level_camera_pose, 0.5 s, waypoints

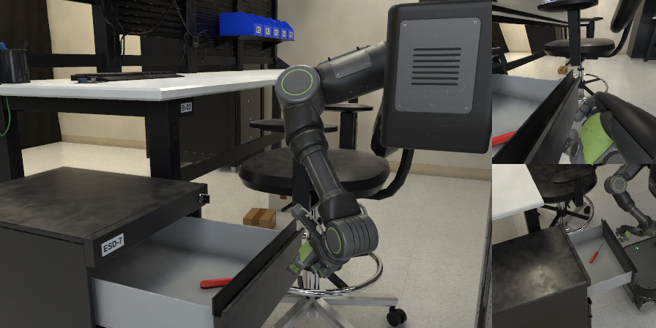R 96 408 840, -62 73 28, 45 4 89, 8, tips 18 34 97, 21 67 97, 6 50 71, -12 46 64, -26 44 58. Camera 975, 0 22 97, 100 1 0
R524602460438573528545504589008t500500500i500500500m500500500r500500500l500500500

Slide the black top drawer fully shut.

R524603460436572527545506589008l500500499
